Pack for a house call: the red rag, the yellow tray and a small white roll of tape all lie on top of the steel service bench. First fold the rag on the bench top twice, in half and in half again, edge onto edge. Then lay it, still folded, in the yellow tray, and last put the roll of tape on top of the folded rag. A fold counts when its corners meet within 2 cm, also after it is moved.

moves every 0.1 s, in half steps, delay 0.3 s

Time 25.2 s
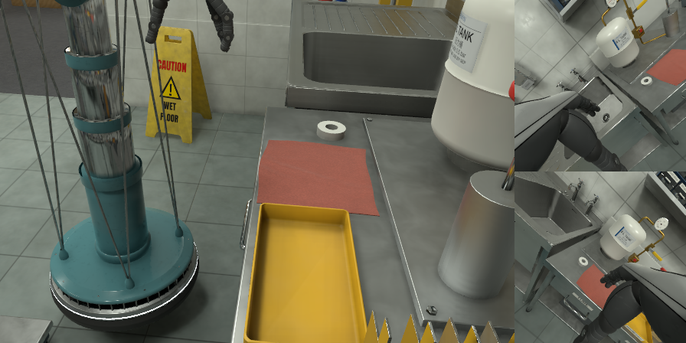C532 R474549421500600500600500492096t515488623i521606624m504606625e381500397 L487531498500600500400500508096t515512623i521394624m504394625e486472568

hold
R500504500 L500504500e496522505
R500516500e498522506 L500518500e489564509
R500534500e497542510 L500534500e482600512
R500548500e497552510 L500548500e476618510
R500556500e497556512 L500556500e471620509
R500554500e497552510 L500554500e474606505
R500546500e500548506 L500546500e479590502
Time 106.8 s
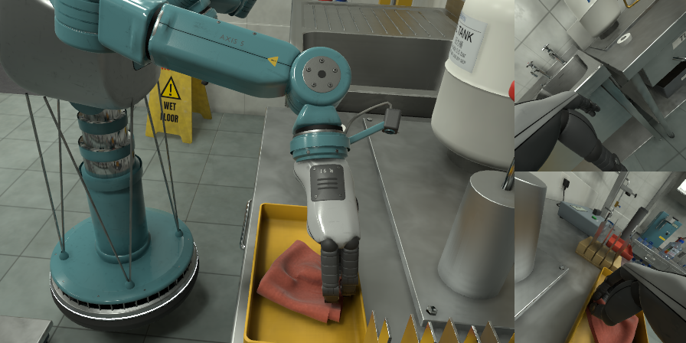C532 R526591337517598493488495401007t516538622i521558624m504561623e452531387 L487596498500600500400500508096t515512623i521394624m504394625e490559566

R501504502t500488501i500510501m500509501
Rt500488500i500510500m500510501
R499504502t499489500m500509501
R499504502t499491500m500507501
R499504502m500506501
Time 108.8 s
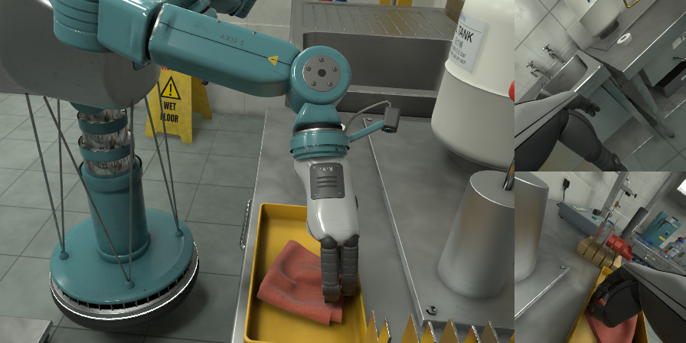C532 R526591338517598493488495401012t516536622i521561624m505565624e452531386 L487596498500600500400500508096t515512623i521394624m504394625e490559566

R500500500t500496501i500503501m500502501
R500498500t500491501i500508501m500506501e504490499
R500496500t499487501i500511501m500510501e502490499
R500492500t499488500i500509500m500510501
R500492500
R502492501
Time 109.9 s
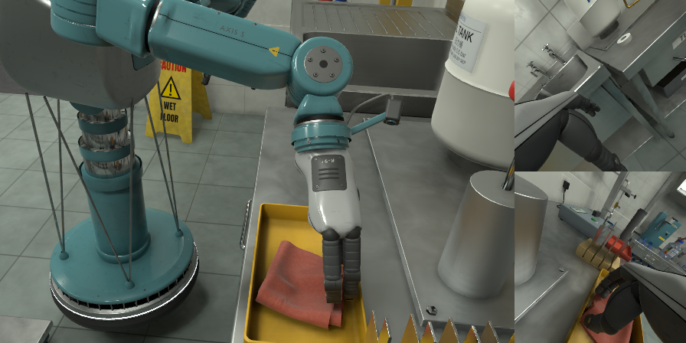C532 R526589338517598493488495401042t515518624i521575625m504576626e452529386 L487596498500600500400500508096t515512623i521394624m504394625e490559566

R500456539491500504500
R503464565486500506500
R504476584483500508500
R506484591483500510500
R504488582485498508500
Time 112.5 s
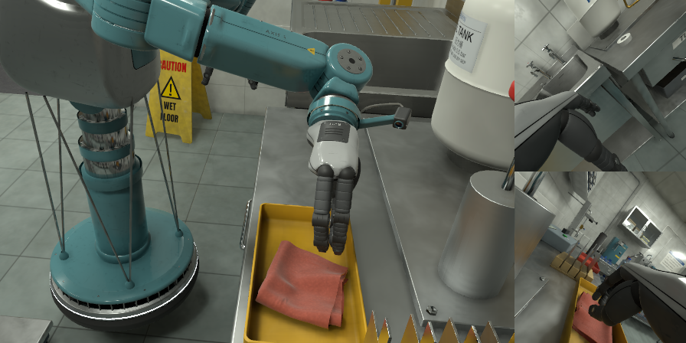C532 R524582343499588452470454416008t515535624i521558625m504559625e462532394 L487596498500600500400500508096t515512623i521394624m504394625e490559566

R500522500m500501500
R500518500501500498500
R499510498514498494500
R498504493527496491500e476476473
R498502493536494489500
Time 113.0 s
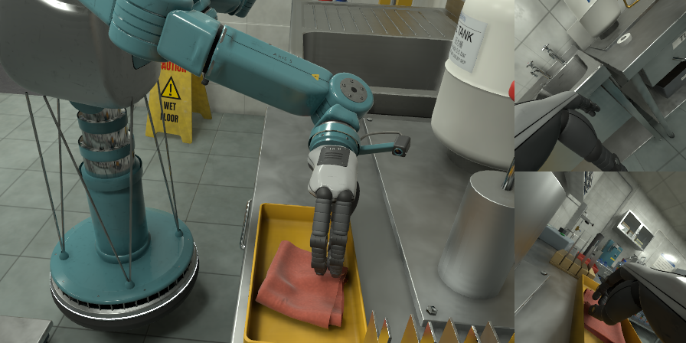C532 R524588341496585447469449420009t515535624i521559625m504559626e466537398 L487596498500600500400500508096t515512623i521394624m504394625e490559566

R498502493538494490500t500499501
R498502493536494489500
R498502493530496490500t500498501
R499502496519498493500
Rt500497500
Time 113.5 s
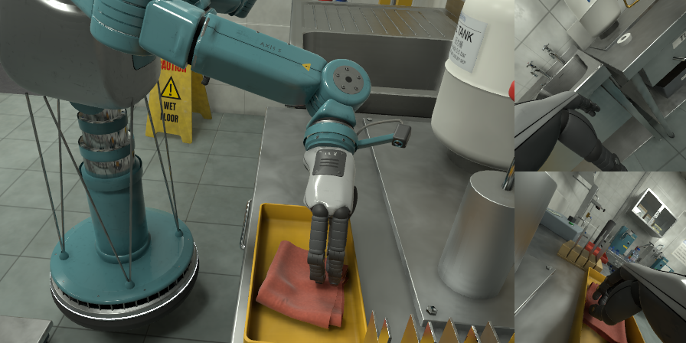C532 R524590340504595468469471410009t515536624i521559625m504559625e460533392 L487596498500600500400500508096t515512623i521394624m504394625e490559566

hold
hold
Rt500498501
R501502498504500501500t500492501i500506500m500506500
R499502496511498499500t500484500i500512500m500512500
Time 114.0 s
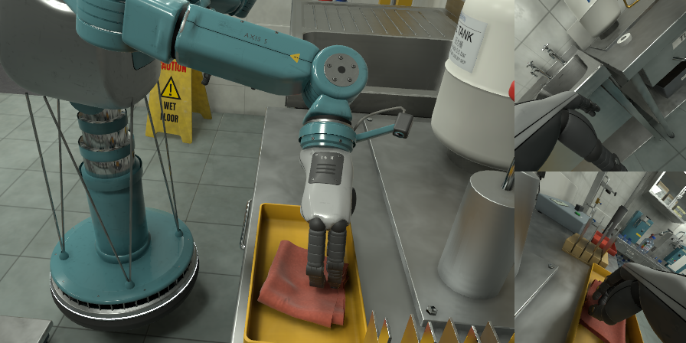C532 R524591340509598482470486406010t515534624i521560625m504559625e457531390 L487596498500600500400500508096t515512623i521394624m504394625e490559566

R499502496512498495500t500476499i500516500m500515500
R498502493509498496500t500475498i500514500m500515500
R498502493t499480498
R498502493504500499500t499487499
R498502493t499495500i500499500m500499500
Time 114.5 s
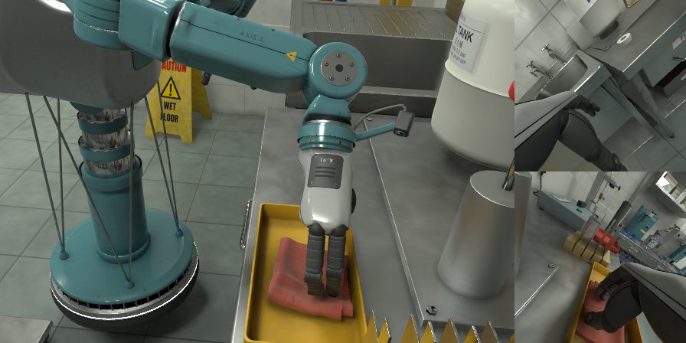C532 R524591339511599488471492405040t516518624i521573625m504572625e457531389 L487596498500600500400500508096t515512623i521394624m504394625e490559566

R498500493502500499500t500513501i500492499m500495499
R498500493t501529498i500485497m500491498
R498500493t503539494i500480495m500489497
R498500493498500501500t502527495i500485497m500490498
R500498494496500501500t499485503i500516503m500509502
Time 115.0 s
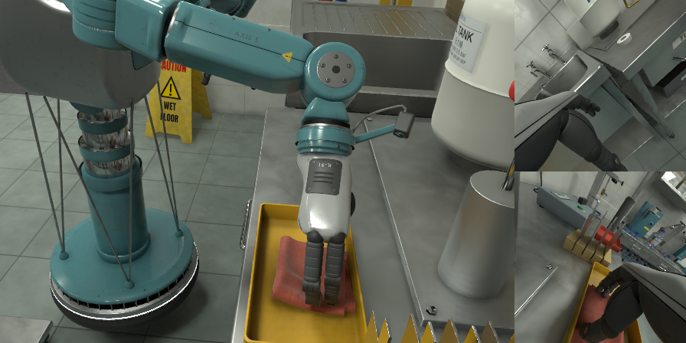C532 R523591338512599492471496404050t515510624i521573625m504576625e456531389 L487596498500600500400500508096t515512623i521394624m504394625e490559566

R500498494496500501500
R499498496496500501500
R497500495
R498500493500500500500t500495500
hold
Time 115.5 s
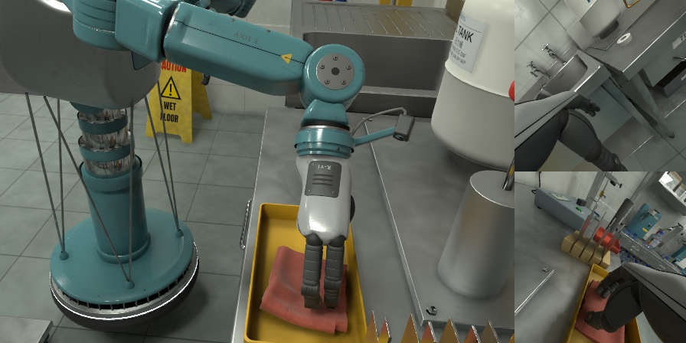C532 R523590336511599489471493405043t515519624i521576625m504577625e456531389 L487596498500600500400500508096t515512623i521394624m504394625e490559566

hold
R500500500495502503500
R501496504484502506500t500500499
R501484504479502507500
R501470504484502504500
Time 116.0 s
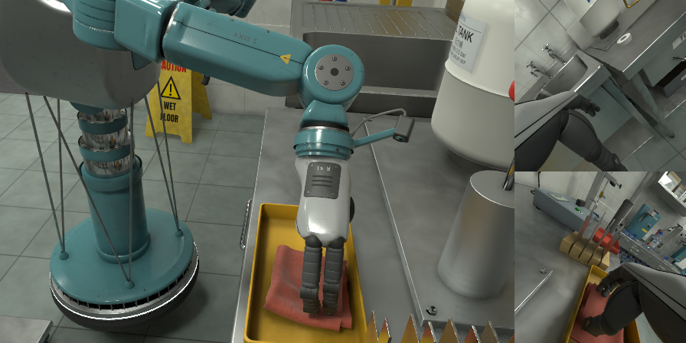C532 R522590335511599489471492405051t515513625i521579625m504579625e456531389 L487596498500600500400500508096t515512623i521394624m504394625e490559566

R502456515491500502500t500501500
R504450536493494502500
R509454565495488505500
R514466591496484505500e488480490
R516476600497482503500e495484495
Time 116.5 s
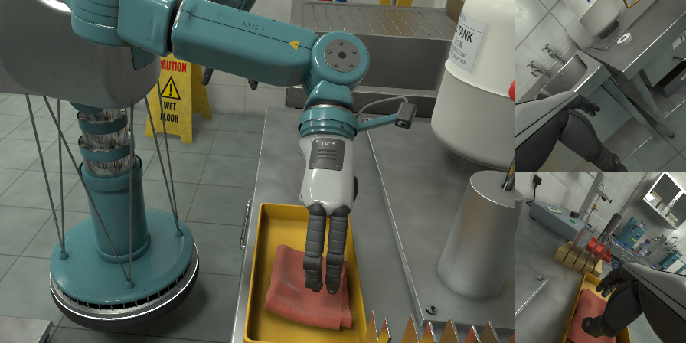C532 R523583337507597476471479407051t515513624i521579625m504579625e456529389 L487596498500600500400500508096t515512623i521394624m504394625e490559566

R515482595497482503500e498490499
R511484580499484504500
R509488565499488504500
R507494541
R503498518499498502500
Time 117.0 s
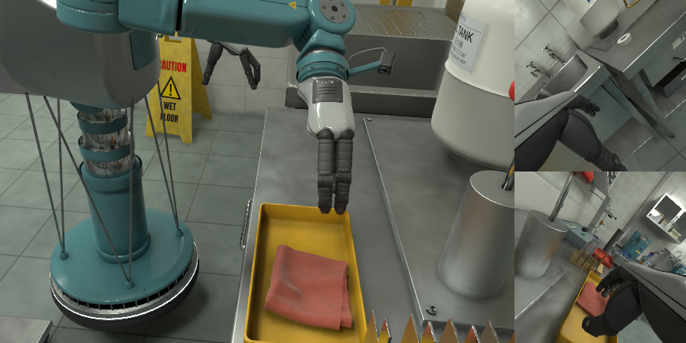C532 R526575360508596473485475404050t515514624i521579625m504579625e453525387 L487595498500600500400500508096t515512623i521394624m504394625e490559566

R501500504
hold
hold
R502500509502492501500t500497500i500503500m500503500
R504500522501484502500t500492500i500509500m500509500
R506500533503478505500t500488500i500512500m500512500
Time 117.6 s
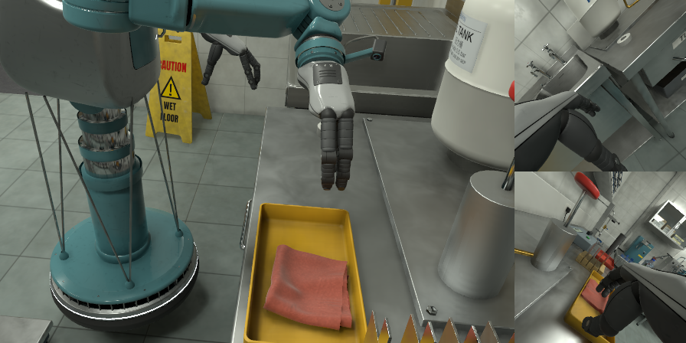C532 R527574367508596473490474404050t515514624i521579625m504579625e455525387 L487596498500600500400500508096t515512623i521394624m504394625e490559566

R507500541503472505500
R508498546505468505500
R509498550505464505500
R510498553505464505500
R510500553504464507500e495492496
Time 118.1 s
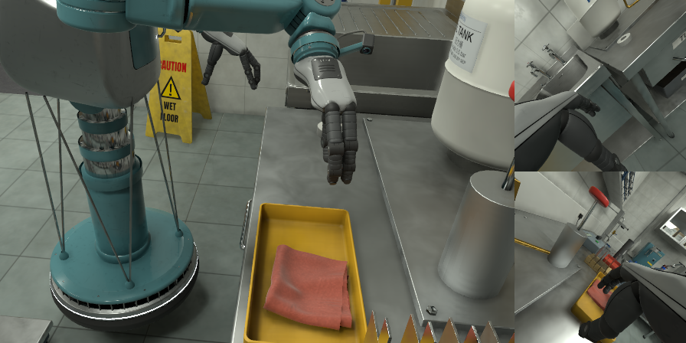C532 R528574373509597476505475403072t515504624i521590625m504590625e453525386 L487596498500600500400500508096t515512623i521394624m504394625e490559566

R510500553504464507500e495490496
R510500553504462507500e495492496
R510500553505464505500
R510500553505464505500
R510498553505464505500
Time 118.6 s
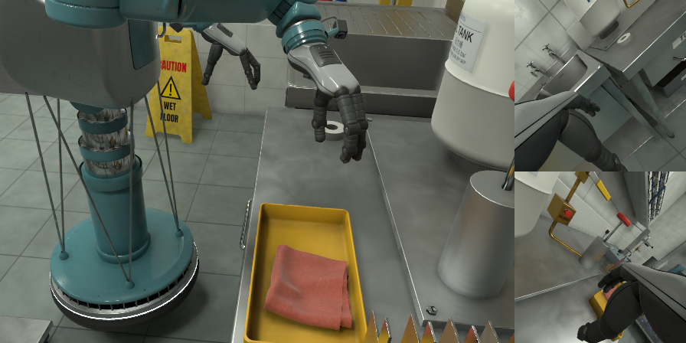C532 R530574386510598482534479408075t515502624i521591625m504591625e451524385 L487596498500600500400500508096t515512623i521394624m504394625e490559566

R510498553504464507500
R510500553504464507500
R510500553504462507500
R510500553505462505500
R510498553505464505500
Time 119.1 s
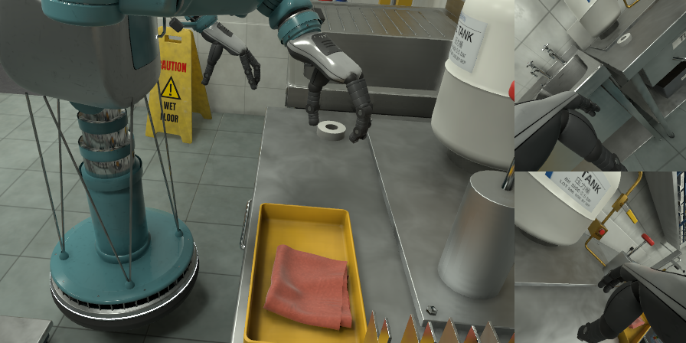C532 R532573401509599489566486426075t515502624i521591625m504591625e450523385 L487596498500600500400500508096t515512623i521394624m504394625e490559566

R510500553505464505500e509492505
R512500553504464507500
R511500551504464507500
R511502551505464505500
R510508548505464505500
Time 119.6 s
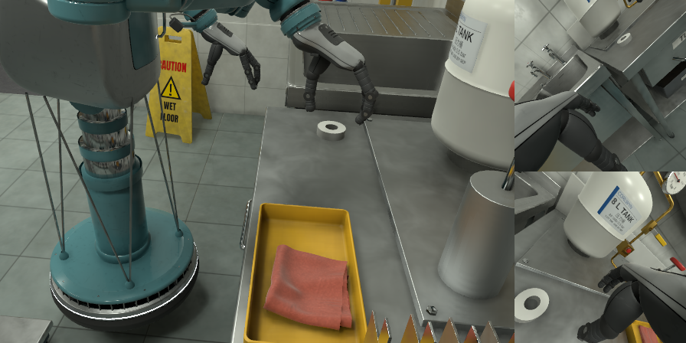C532 R535573416506600495587492452075t515502624i521591625m504591625e452522385 L487596498500600500400500508096t515512623i521394624m504394625e490559566

R509516544505466505500
R507534543503476505500
R506548545
R504552536
R504542524
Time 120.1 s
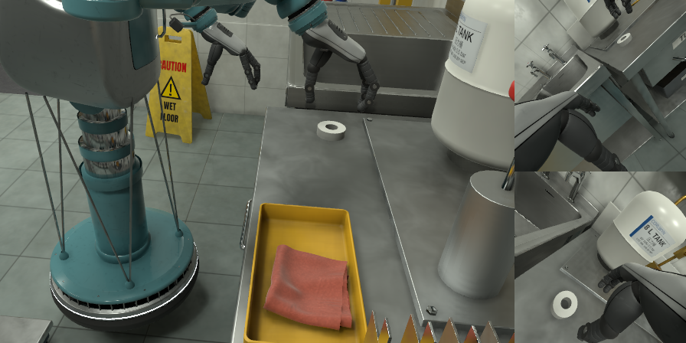C532 R537575429501600499598499482075t515502624i521591625m504591625e455522387 L487596498500600500400500508096t515512623i521394624m504394625e490559566

R501526511
hold
R500500500500498500500
hold
hold
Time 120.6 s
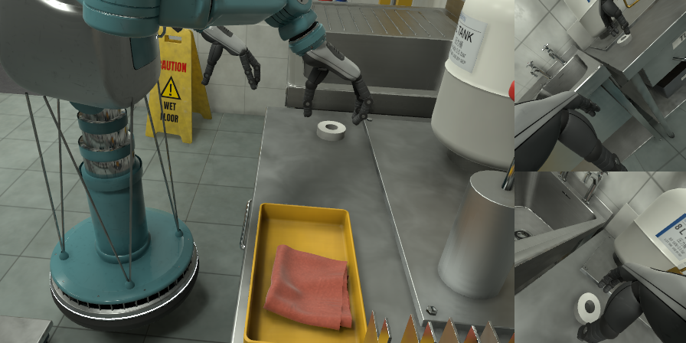C532 R538585436500600500599500486075t515502624i521591625m504592625e460527391 L487596498500600500400500508096t515512623i521394624m504394625e490559566

hold
R502512499t500508500i500494500m500494500e502498501
R502524499t500514500i500489500m500489500e503502503
R502528499t500514500i500488500m500488500
R500524500t500512500i500488500m500488500
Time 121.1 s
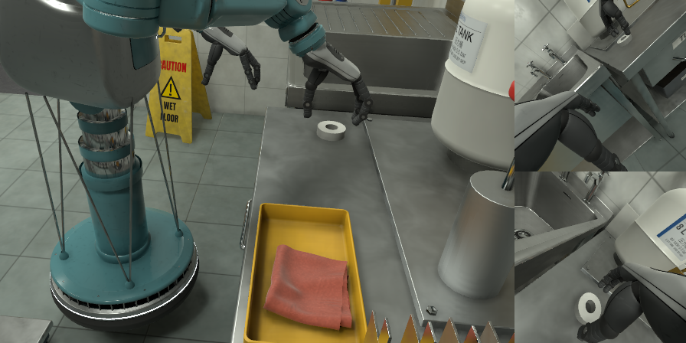C532 R538586437500600500599500487075t515502624i521591625m504591625e459527391 L487596498500600500400500508096t515512623i521394624m504394625e490559566

R500518500t500510500i500488500m500488500
R500510500t500498500i500499500m500501500
R498510499t500503500i500500499m500502500
Rt500509499i500498499m500501499
Rt500510499i500496499m500498499
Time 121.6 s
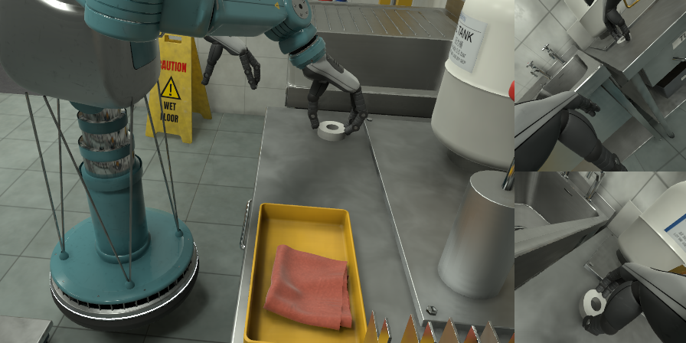C532 R539591436500600500599500487046t515515624i521576626m504576626e460529391 L487596498500600500400500508096t515512623i521394624m504394625e490559566

Rt500510499i500493500m500494499
Rm501493499
Ri499493500
Rt501510499
hold
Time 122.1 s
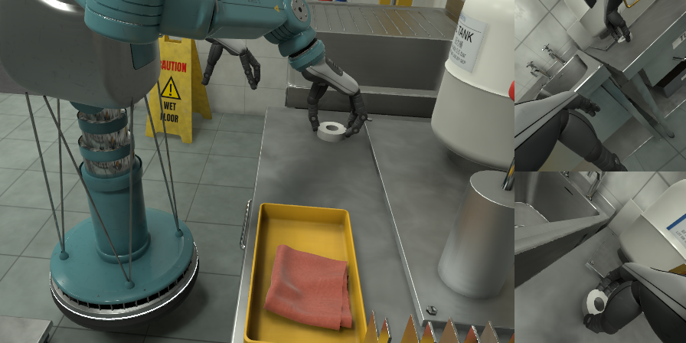C532 R538592436500600500599500487043t515519624i521575625m504578625e460529392 L487596498500600500400500508096t515512623i521394624m504394625e490559566

Rm500495499
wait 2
R500478500
R500454500
R500428500
R499416496500502500500
R494418469500508500500
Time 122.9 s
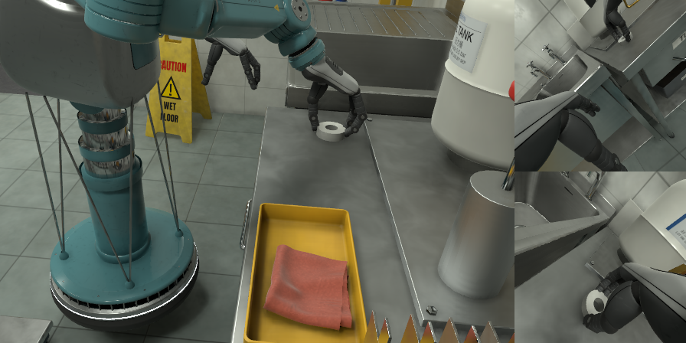C532 R538591436500600500599500487043t515518625i521574626m504577625e460529391 L487596498500600500400500508096t515512623i521394624m504394625e490559566

R487430440500516500500e467468476
R482458416500522500500e457476474
R477484402500526500500
R475498394500528500500
R476502392500528500500
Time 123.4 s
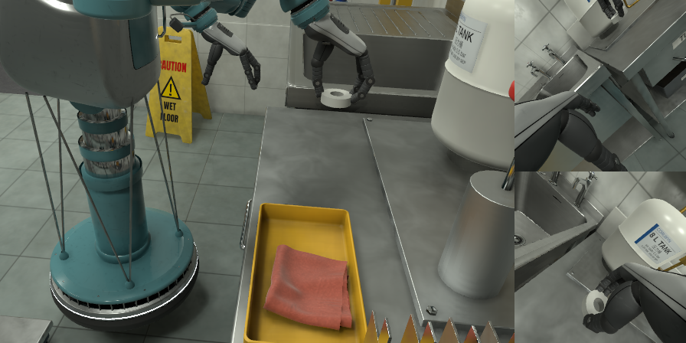C532 R537571430500600500598500481043t515518625i521574626m504577625e456521388 L487596498500600500400500508096t515512623i521394624m504394625e490559566

R477502394500528500500
R477500394499528502500
R477500394499528502500
R477500394500528500500
R477500394498528499500
